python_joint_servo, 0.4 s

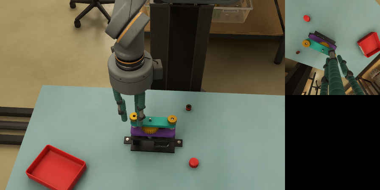R joints 25 -16 39 93 -15 56 -96, 600 -128 122, 0 0 -100, 95 -31 0, 35. Torso joints 817. Base. Camera 1155 -46 857, -65 -7 -76, -8 100 -2
arm.servo_j([0.431, -0.275, 0.673, 1.630, -0.259, 0.983, -1.679])
arm.gripper.move(0.035)
torso.move(0.817)
base.move(0.000, 0.000, 0.000)

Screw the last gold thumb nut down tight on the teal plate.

arm.servo_j([0.423, -0.264, 0.672, 1.632, -0.258, 0.981, -1.617])
arm.gripper.move(0.020)
